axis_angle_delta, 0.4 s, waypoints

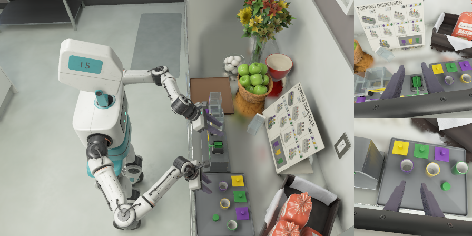R 548 -316 1010, 48 -1 -88, -2 -100 0, 41. L 608 -119 1210, 71 0 -71, 0 -100 0, 45. Base. Camera 434 -870 2283, -2 61 -79, 100 -2 -4

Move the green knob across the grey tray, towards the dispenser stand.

right position: 2.8 -12.4 -2.8; rotation: -0.01 1.00 0.02 28.6
left position: 0.0 0.0 0.0
base: 0.0 0.0 0.0
